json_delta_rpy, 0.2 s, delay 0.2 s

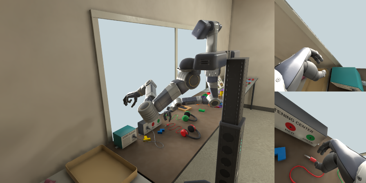R 454 -144 824, 0 0 -100, 99 -17 0, 30, tips 15 24 124, 23 69 126, 6 70 125, -10 40 66, -21 39 60. L 521 288 1102, 30 17 -94, -82 -47 -34, 31, tips 15 -24 124, 24 -70 125, 6 -70 125, -10 -40 66, -21 -39 59. Base. Camera -293 1020 1489, 68 -69 -25, -72 -69 -7

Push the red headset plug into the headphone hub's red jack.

{"right": {"position": {"x": 0.2, "y": -0.1, "z": -11.4}, "rotation": {"roll": 0.4, "pitch": 0.2, "yaw": 0.5}}}
